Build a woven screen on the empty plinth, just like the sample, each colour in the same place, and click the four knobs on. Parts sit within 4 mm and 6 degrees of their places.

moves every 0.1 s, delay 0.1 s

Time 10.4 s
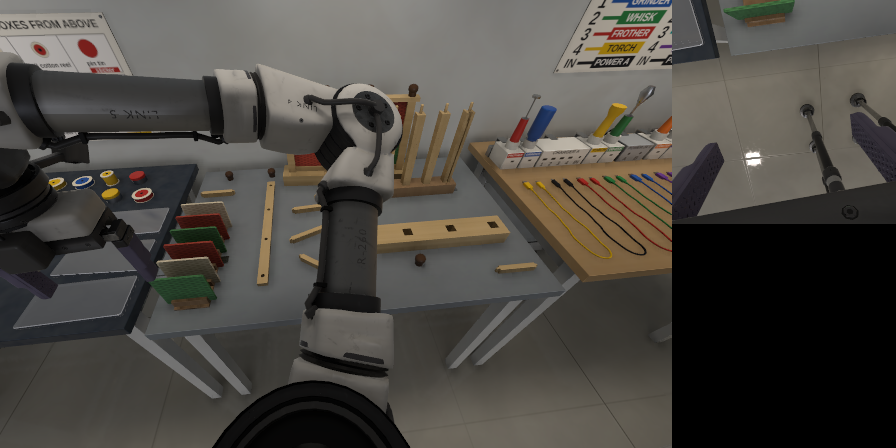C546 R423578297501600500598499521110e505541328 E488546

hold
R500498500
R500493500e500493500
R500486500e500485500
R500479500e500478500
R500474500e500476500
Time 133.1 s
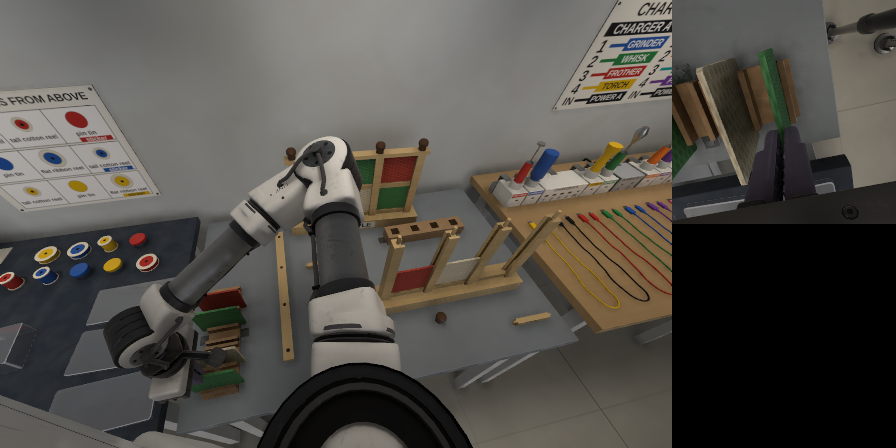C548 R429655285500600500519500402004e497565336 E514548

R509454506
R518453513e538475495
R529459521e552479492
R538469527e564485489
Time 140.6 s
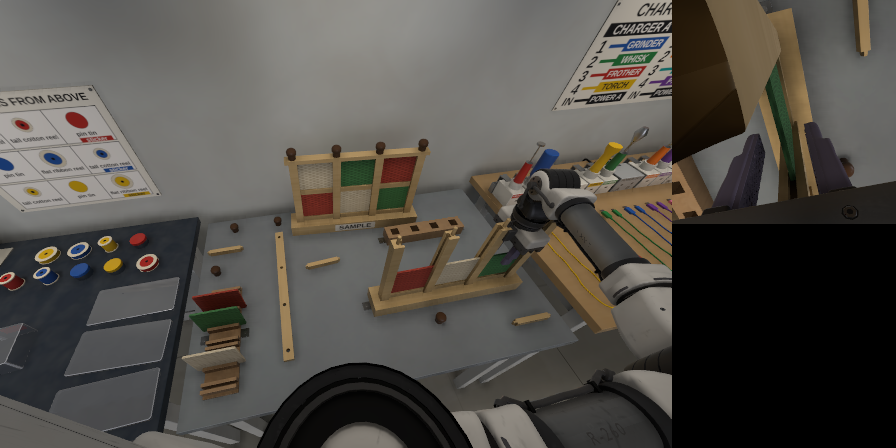C548 R604645352500600500520500402036e592581262 E514548

R500480500
R500469500
R500464500
R501468498
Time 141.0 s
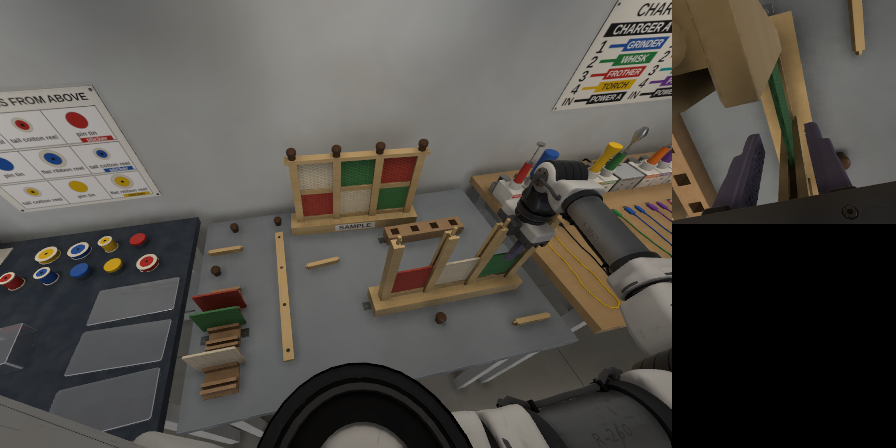C548 R604636352500600500520500402036e592576262 E514548

R505476495
R512482487
R520483478
R528487468
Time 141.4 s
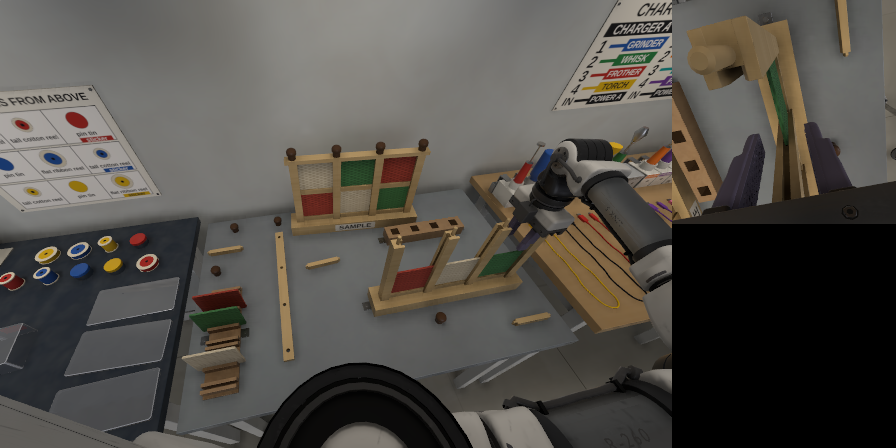C548 R607627349500600500520500402036e592572258 E514548

R533492462
R535505461500501500500
R534518463
R529532468
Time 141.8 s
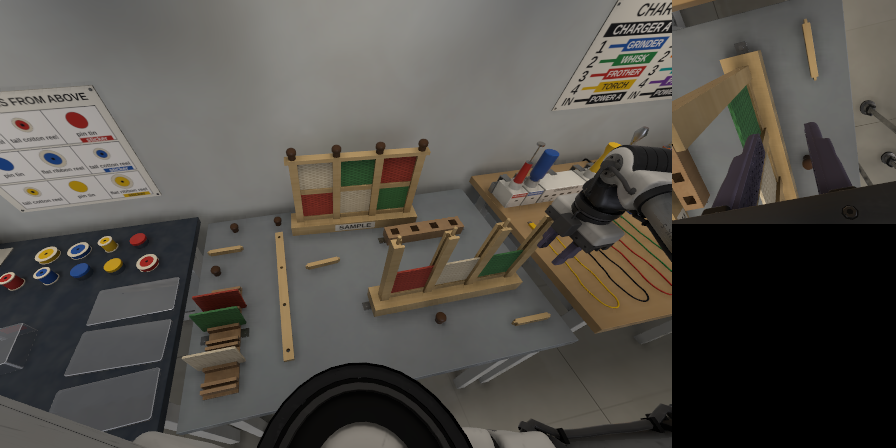C548 R620626334500600500519500402036e593572246 E514548

R523539474
R516544481
R510546488
R505547494e499527498
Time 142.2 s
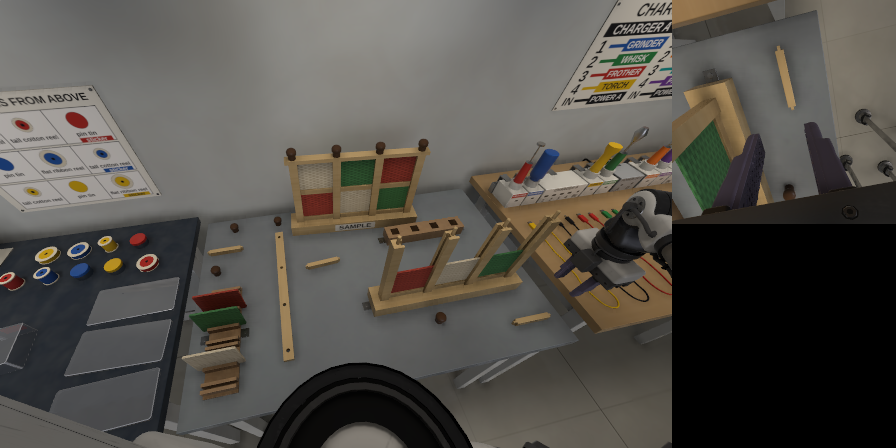C548 R629641325500600500519500402036e593580241 E514548

R502547498500500500500
R500545500
R499542501
R499534501
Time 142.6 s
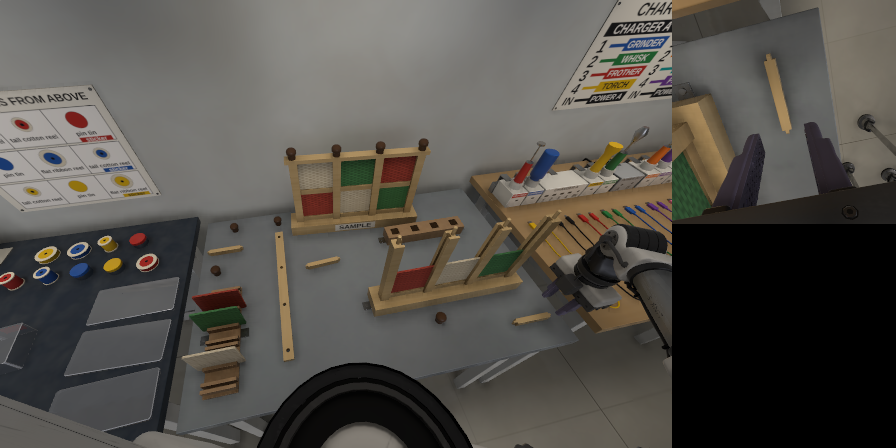C548 R630659324500600500519500402036e592590242 E514548

R500525500
R501513500
R500505499
hold
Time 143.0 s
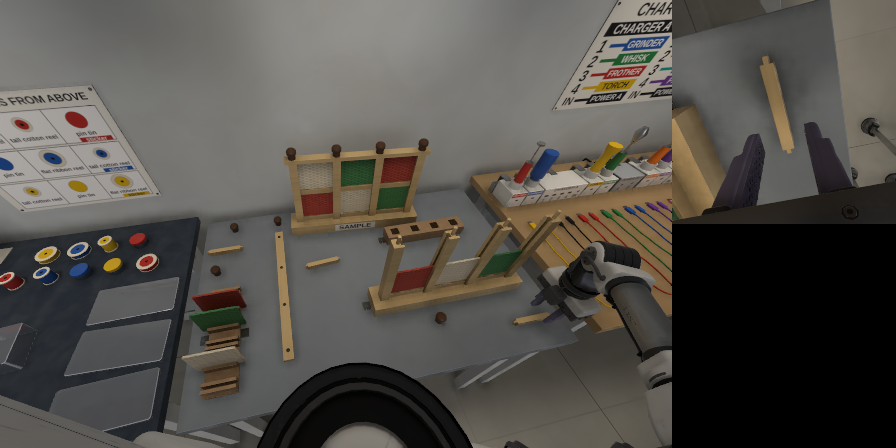C548 R630668324500600500519500402036e592593243 E514548

hold
hold
R499508502
R499517503
R499527503
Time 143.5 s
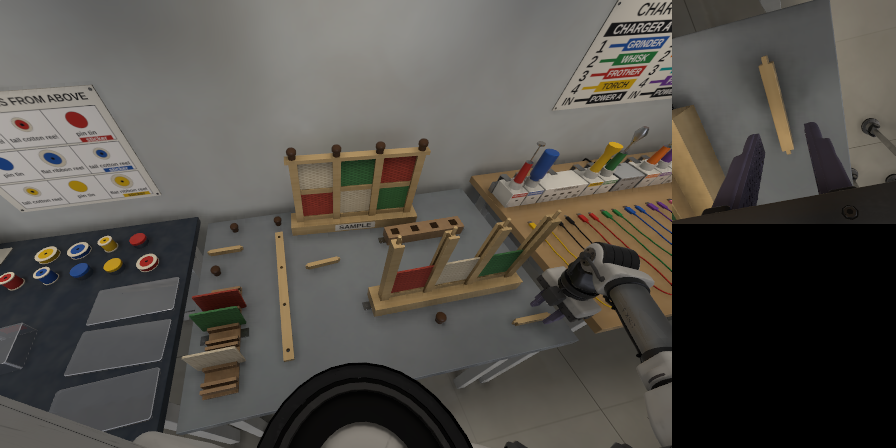C548 R629670324500600500519500402036e592595244 E514548

R500528502
R499525501
R499518500
R500510500
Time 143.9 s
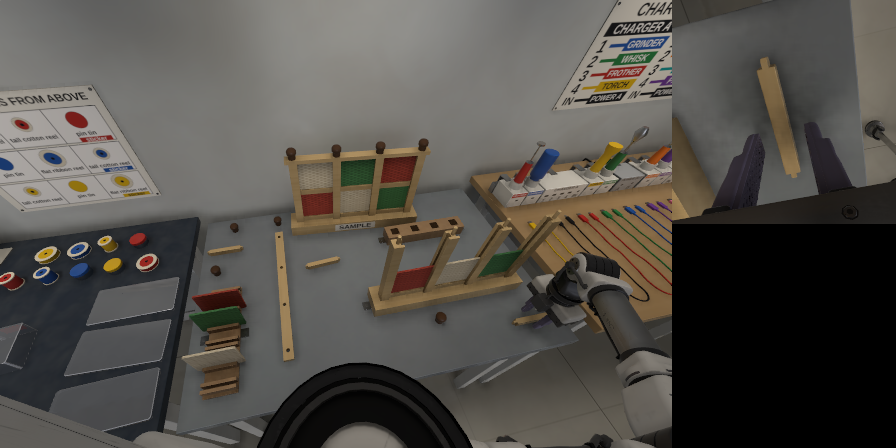C548 R629680325500600500519500402036e591599246 E514548

hold
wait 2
R500500500500500500464
hold
hold
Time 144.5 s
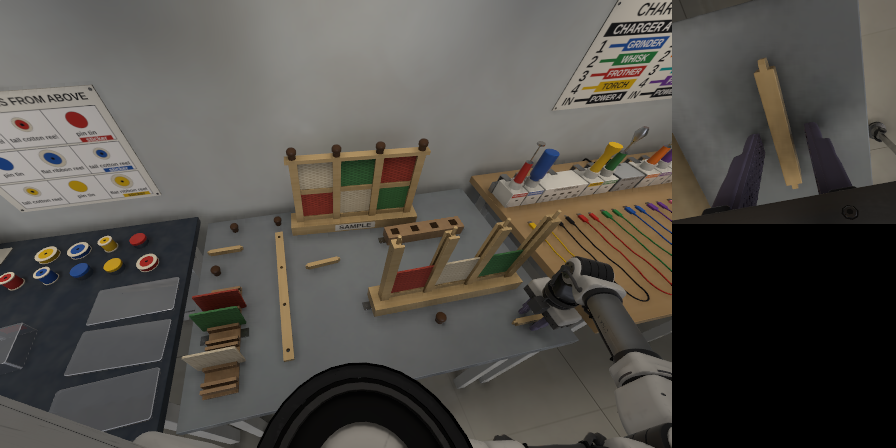C548 R629682325500600500519500402036e591600246 E514548

hold
hold
hold
hold
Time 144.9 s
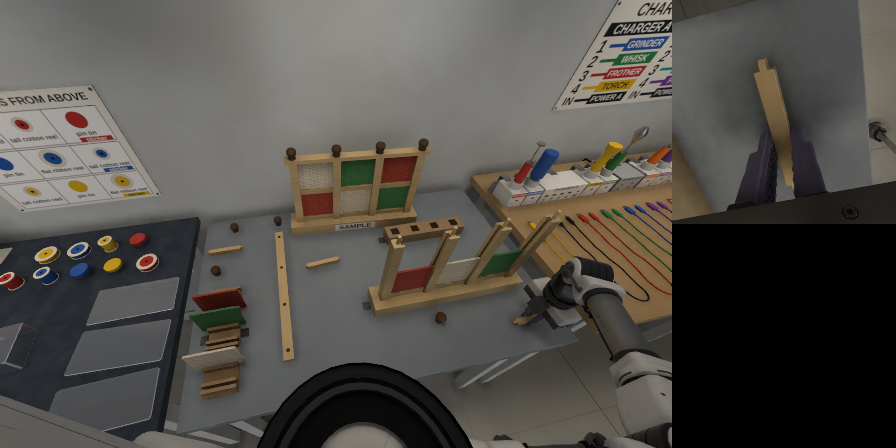C548 R629682325500600500519500402013e591600246 E514548

hold
R500494500
R500484500
R500469500
R500455500
R501444500e504475492
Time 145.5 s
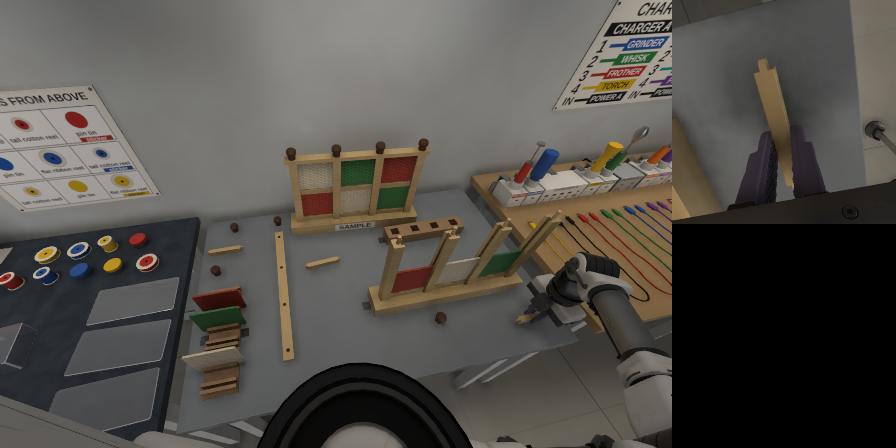C548 R629674325500600500519500402013e592594244 E514548

R501440500
R500440500
R500439500
R500439500
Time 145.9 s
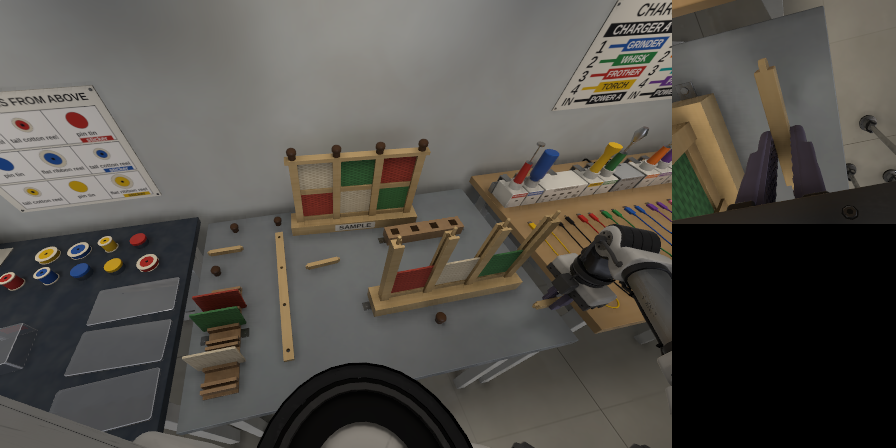C548 R629650325500600500519500402013e593583241 E514548

R500439500
R498440503
R494441508
R488444515
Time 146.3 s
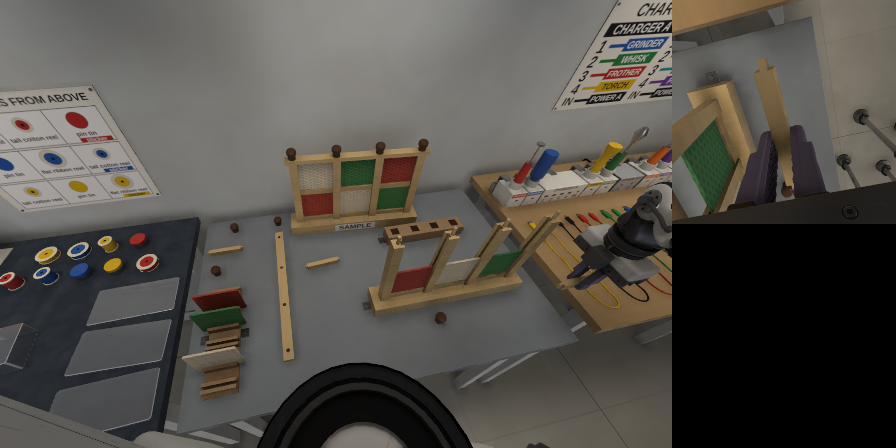C548 R629626326500600500519500402013e593571243 E514548

R482448521
R476455528
R470464535
R466477540
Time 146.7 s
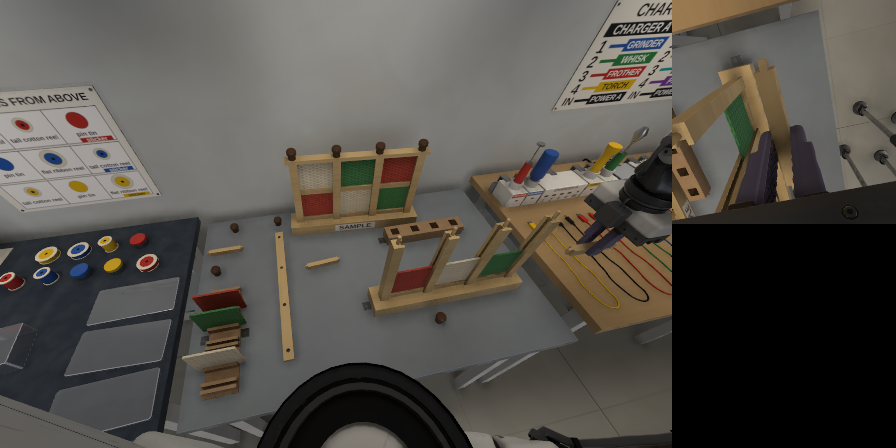C548 R621606335500600500519500402013e592561251 E514548

R465492541
R469503536
R477507527
R486505516
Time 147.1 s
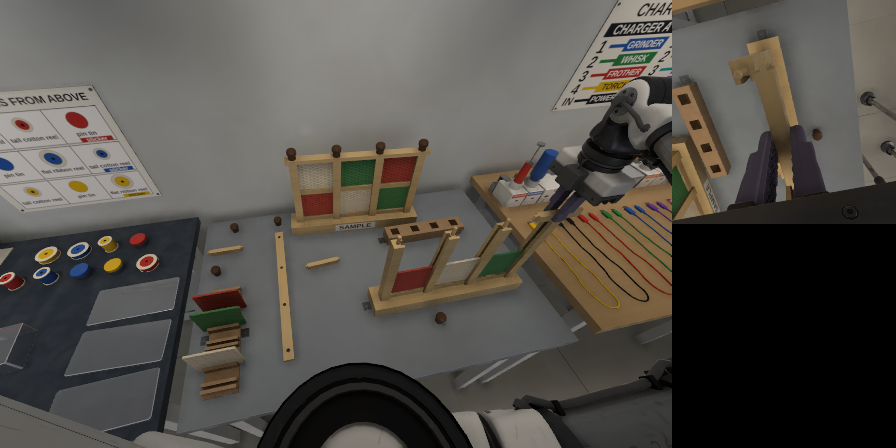C548 R608603350500600500519500402013e590560263 E514548

R494503507
hold
hold
hold
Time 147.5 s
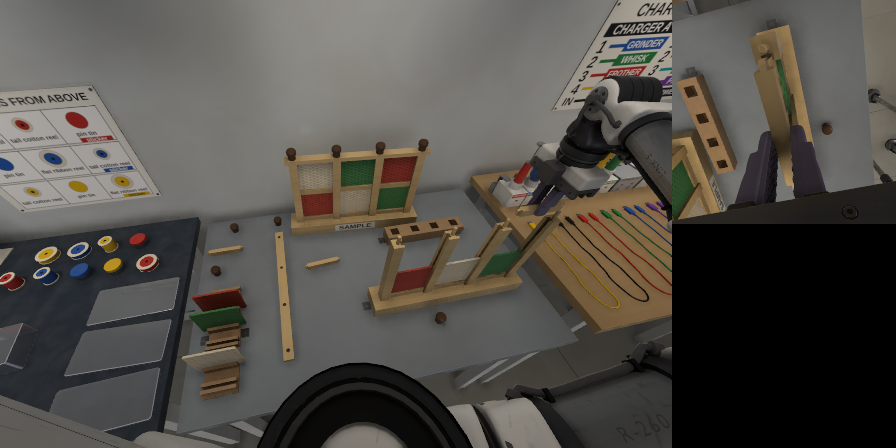C548 R605604353500600500519500402013e590560264 E514548

R500508500
R500516500
R500522500
R500521500
R500519500
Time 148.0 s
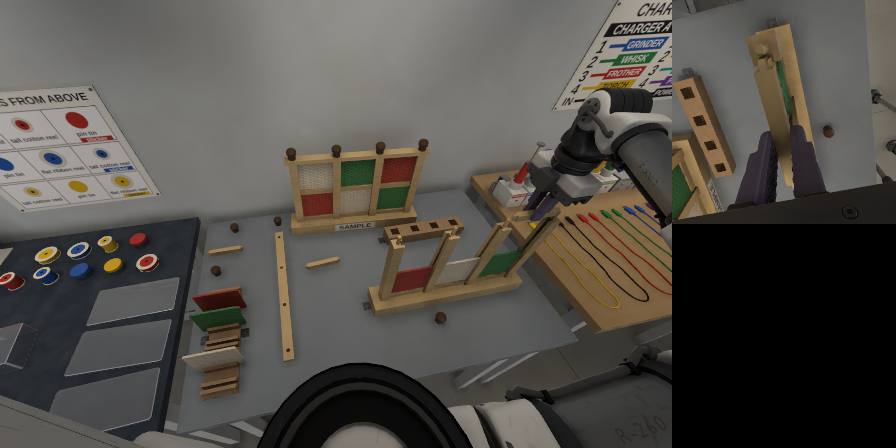C548 R605610353500600500519500402013e590564264 E514548

R500517500
R500521500
R500529500
R500539500
